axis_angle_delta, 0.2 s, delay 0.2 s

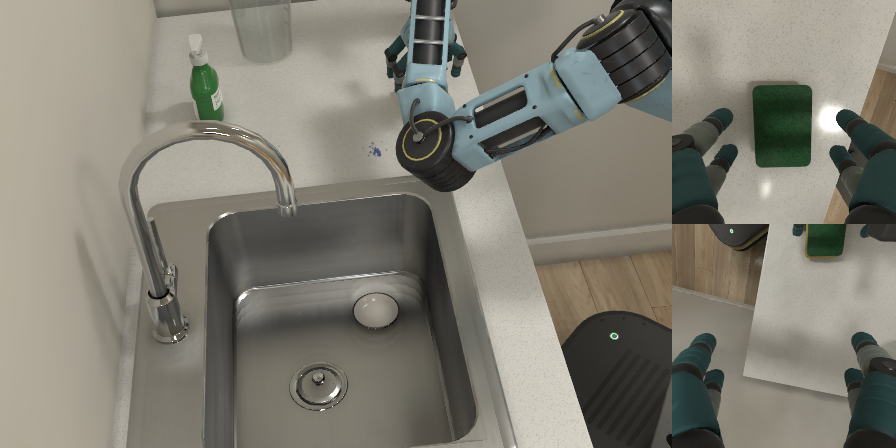R 568 -21 1119, 0 0 -100, 50 87 0, 112, tips 19 -66 131, 19 66 131, -19 66 131, -19 -66 131. L 473 120 967, 20 -15 -97, -52 -86 2, 87, tips 18 52 131, 19 -51 131, -19 -52 131, -19 52 131. Camera -325 1186 1913, 50 -51 -70, -76 -64 -8

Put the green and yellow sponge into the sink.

right position: 0.0 0.0 0.0; rotation: 0.12 0.99 -0.04 0.1
left position: 0.0 0.0 -1.6; rotation: 0.56 -0.34 0.76 0.7; gripper: 7.9; thumb: 0.0 -0.5 0.0; index: 0.0 0.4 0.0; middle: 0.0 0.4 0.0; ring: 0.0 -0.6 0.0
